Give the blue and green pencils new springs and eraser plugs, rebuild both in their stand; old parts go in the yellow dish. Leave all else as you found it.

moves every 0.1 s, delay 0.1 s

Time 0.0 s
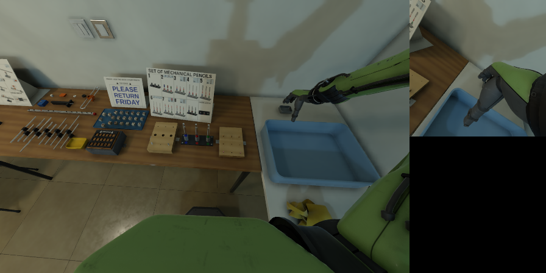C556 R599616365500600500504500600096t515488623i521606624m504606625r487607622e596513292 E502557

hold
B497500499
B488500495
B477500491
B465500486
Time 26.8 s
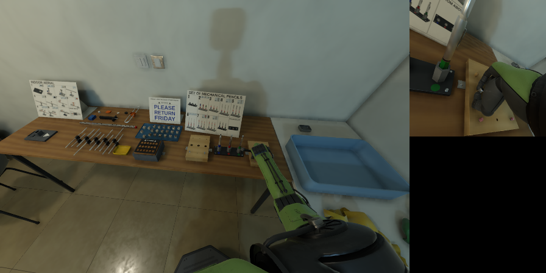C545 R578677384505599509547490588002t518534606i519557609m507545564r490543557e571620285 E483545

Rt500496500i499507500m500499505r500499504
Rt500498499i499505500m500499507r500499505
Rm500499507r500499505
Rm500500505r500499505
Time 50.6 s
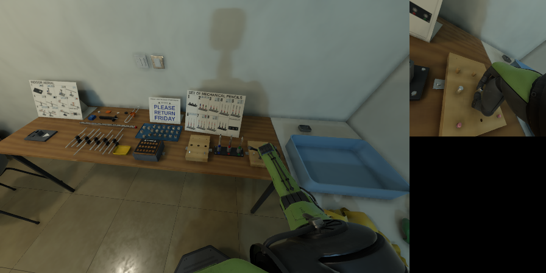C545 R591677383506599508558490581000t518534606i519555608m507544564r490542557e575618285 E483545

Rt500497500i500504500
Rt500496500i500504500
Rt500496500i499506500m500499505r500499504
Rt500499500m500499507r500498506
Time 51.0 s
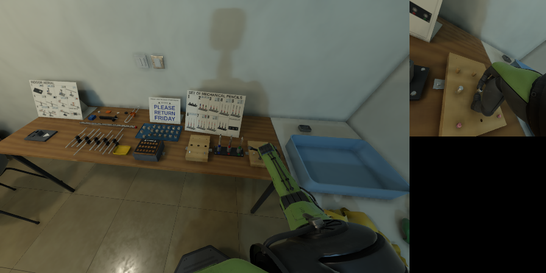C545 R591677383506599508558490581006t518531606i519560608m507544564r490542557e575618286 E483545

Rm500499507r500498506
Rm499500506r500499505
Rr500500504
hold
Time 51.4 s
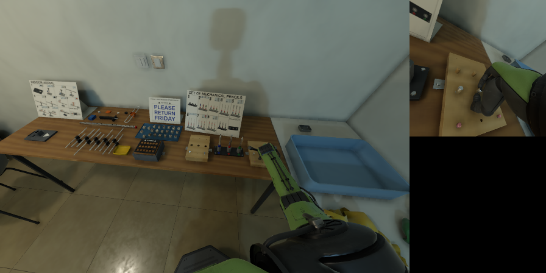C545 R591677383506599508558490581008t518530606i518563608m506543572r490540564e575618286 E483545

hold
hold
R500497500
R500494500500501500500
R500491500500502500500
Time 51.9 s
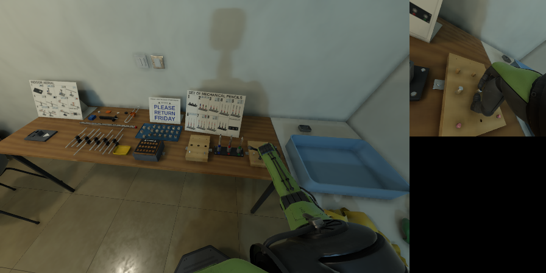C545 R591676383506599508558490581008t518530606i518564608m506543574r490540566e575617286 E483545

R500489499500503500500
R500482500500504500500
R500474500499504499500
R499463501496500495500
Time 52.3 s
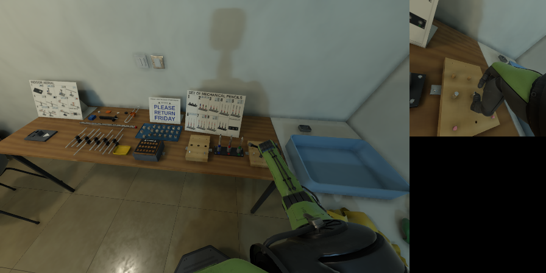C545 R591670383507599508562490578008t518530606i518564608m506543574r490540566e576617285 E483545

R499457501493493490500
R499460501490484485500
R498468501489478482500
R498474501490474481500
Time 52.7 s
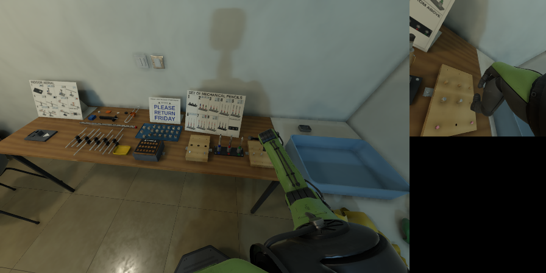C545 R591654383523597499548489587008t518530606i518564608m506543574r490540566e579614288 E483545

R498478501492473480500
R497481500495473480500
R496482500497473480500
R494484501499473480500
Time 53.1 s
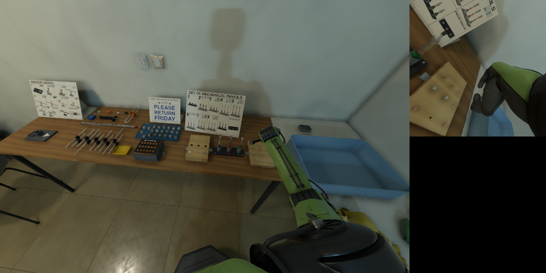C545 R591644383549587505507491599008t518530606i518564608m506543574r490540566e582613286 E483545

R490486502501472480500
R487490503503472480500
R485494503505472481500
R484498503507472482500
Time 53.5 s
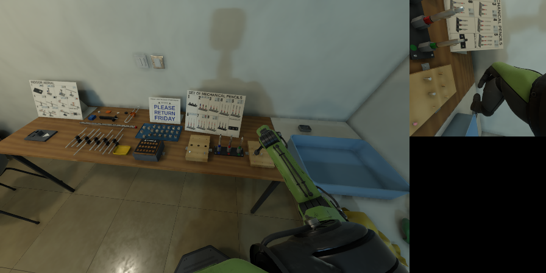C545 R588638385566569530465493593008t518530606i518564608m506543574r490540566e586613280 E483545

R483500503508472483500
R482500503510472484500
R481501504513473484500
R480502505515473485500
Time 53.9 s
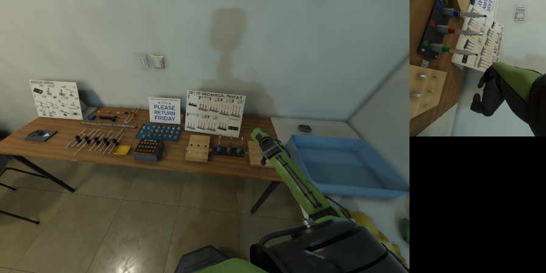C545 R580637388561546565429495570008t518530606i518564608m506543574r490540566e591613272 E483545

R477502505517475485500
R471502507520479486500
R465501509521484487500
R465500509516491491500
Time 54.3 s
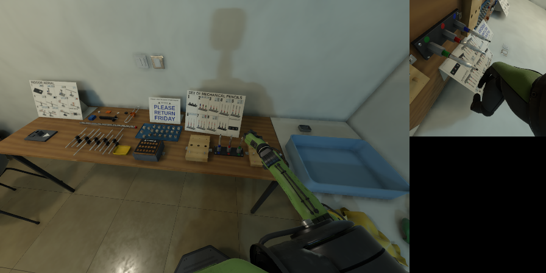C545 R569636392541514590409498542008t518530606i518564608m506543574r490540566e588617268 E483545

R469500509509497495500
R477499507504500498500
R485500504501501499500
hold
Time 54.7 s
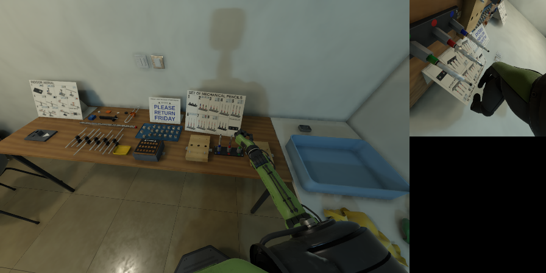C545 R557636395538499592408500538008t518530606i518564608m506543574r490540566e577624271 E483545

R498500499
R500499499
hold
hold
hold
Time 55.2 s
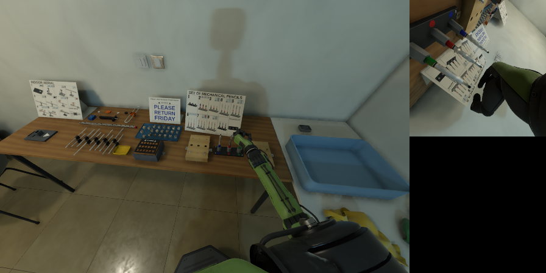C545 R556636395538500592408500538008t518530606i518564608m506543574r490540566e575624271 E483545

hold
R500507500
R500514500
R500516500
R500512500
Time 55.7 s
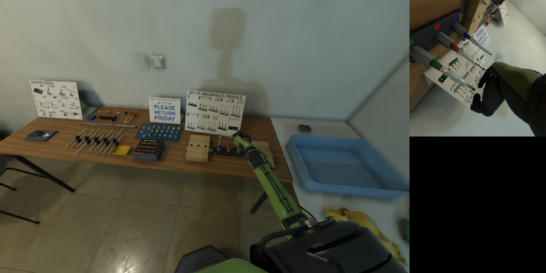C545 R556640395539500592408500539008t518530606i518564608m506543574r490540566e574625271 E483545

R500507500
hold
hold
Rt500504500i500496500
Rt500505500i500495500
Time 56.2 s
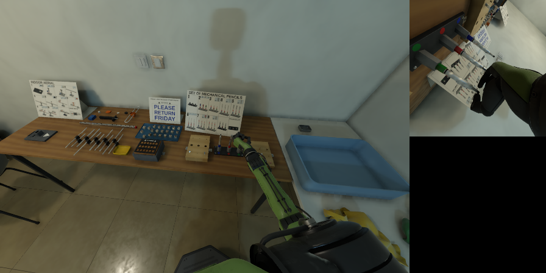C545 R556642395539500592408500539008t518530606i518564608m506543574r490540566e572626271 E483545

hold
Ri501495500
Ri501495500
Rt500501500i501495500
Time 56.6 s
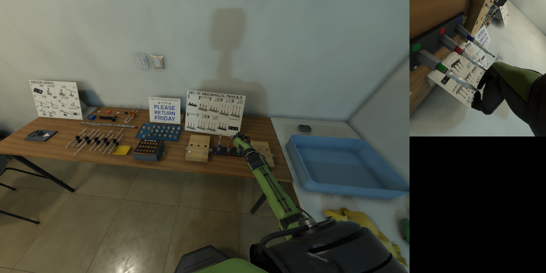C545 R556642395539500592408500539001t518535606i518559608m506543574r490540566e572626271 E483545

Rt500502500i501495499
Rt500503500i500495499
Rt500499499i500499499
Rt501506496i501494496m500500499r500500499
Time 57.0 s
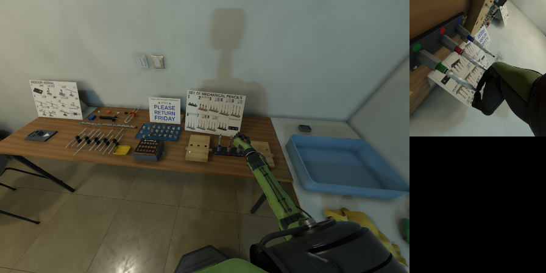C545 R556642395539500592408500539000t518536607i519554608m506543574r490540566e572626271 E483545

Rt502513492i503488492m500500497r500500497
Rt502517489i503485489
Rt502515491i503486490m500500497r500500497
Rt502516491i504484490m500500497r500500497
